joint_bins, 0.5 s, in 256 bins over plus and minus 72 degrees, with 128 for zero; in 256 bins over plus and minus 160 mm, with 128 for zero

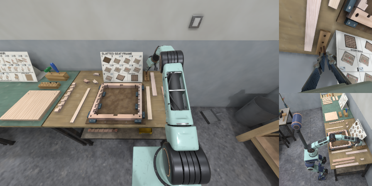R joints -1 61 -6 53 31 43 -51, 818 54 123, 44 26 -86, -52 85 -1, 9. Torso joints 355. Base. Head 0 49. Camera -2 135 688, 66 0 -75, 0 -100 0

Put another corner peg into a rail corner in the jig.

115 98 126 184 136 99 130 0 128 128 128 128 128 128
